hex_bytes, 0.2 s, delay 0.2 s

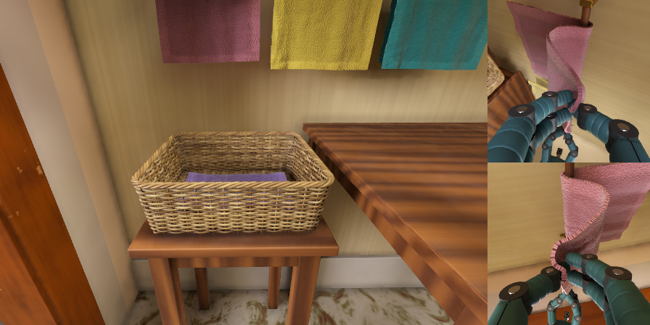R 8 -214 486, -67 13 73, 2 99 -16, 0, tips 0 -7 145, 12 5 147, -12 5 147. L -186 -223 480, 62 31 72, 0 -92 40, 0, tips 0 7 145, 12 -3 148, -12 -3 147. Base. Head 0 24. Camera 956, 0 41 91, 100 0 0

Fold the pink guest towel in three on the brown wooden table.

7E96DF7E08327FA7D0FFF8008008008008008008008008007BB9077AF7A97EC857FFF800800800800800800800800800800800800800800
